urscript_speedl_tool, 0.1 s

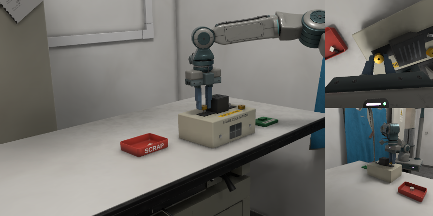R 126 305 1249, 0 100 1, 92 -1 40, 24. Camera 431, -1 24 97, 100 4 0

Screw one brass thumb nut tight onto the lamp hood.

speedl(in_tool([-0.001, -0.001, 0.035, 0.00, 0.00, 0.00]), a=5)
rq_move(221)
